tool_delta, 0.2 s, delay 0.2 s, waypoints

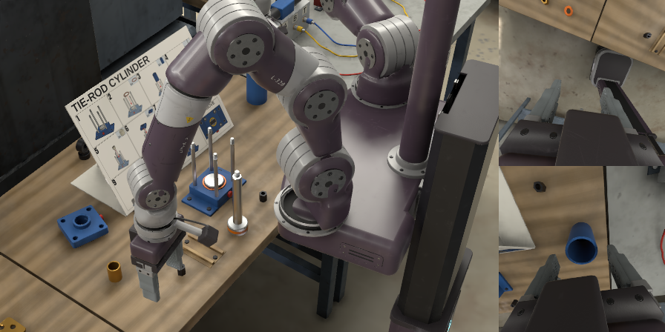R 23 1192 1728, 0 100 -1, 57 1 82, 80. L -146 1021 834, 0 100 1, 44 -1 90, 66. Base. Camera 1321, 0 67 74, 100 0 0

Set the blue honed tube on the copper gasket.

R500500530500500499500 L500500500 B500500500
